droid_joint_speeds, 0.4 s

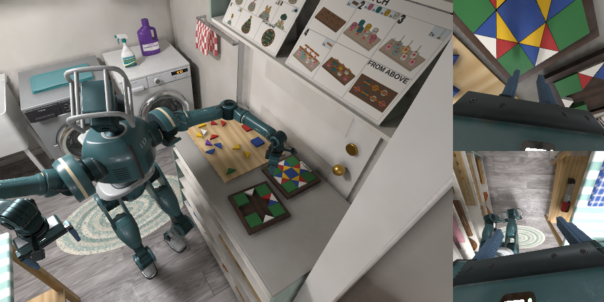R joints 10 120 16 113 -52 100 -152, 307 -369 314, 0 0 -100, 0 -100 0, 110. L joints 84 73 -85 74 -91 88 29, 460 532 65, 0 0 -100, 47 -88 0, 36. Torso joints 369. Base. Camera 912 -261 1099, -49 50 -72, 71 70 0

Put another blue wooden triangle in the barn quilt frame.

[0.00, 0.00, 0.00, 0.00, 0.00, 0.00, 0.00, 0.00, -0.08, 0.33, 0.05, -0.24, 0.03, -0.03, -1.21, 0.67, 0.000, 0.000, 0.000, 0.000]
